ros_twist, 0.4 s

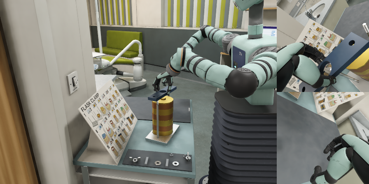R 440 -359 880, 0 0 -100, 77 64 0, 21, tips 13 16 91, 14 63 91, 6 36 63. L 483 169 1034, 3 -1 -100, -85 53 -3, 38, tips 13 -14 105, 18 -64 105, 3 -65 105. Base. Camera 500 1138 1396, 10 -93 -35, -100 -9 -4

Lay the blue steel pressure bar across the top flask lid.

right_twist: {linear: {x: 0.001, y: -0.002, z: -0.001}, angular: {x: 0.00, y: 0.00, z: 0.00}}
right_gripper: {position: 0.022}
right_thumb: {thumb_x: 0.000, thumb_y: 0.000, thumb_z: 0.000}
right_index: {index_x: 0.000, index_y: 0.000, index_z: 0.000}
right_middle: {middle_x: 0.000, middle_y: 0.000, middle_z: 0.000}
left_twist: {linear: {x: -0.009, y: -0.155, z: -0.034}, angular: {x: -0.01, y: -0.04, z: 0.33}}
left_gripper: {position: 0.023}
left_thumb: {thumb_x: 0.000, thumb_y: 0.000, thumb_z: 0.000}
left_index: {index_x: 0.000, index_y: 0.000, index_z: 0.000}
left_middle: {middle_x: 0.000, middle_y: 0.000, middle_z: 0.000}
cmd_vel: {linear: {x: 0.000, y: 0.000}, angular: {z: 0.000}}
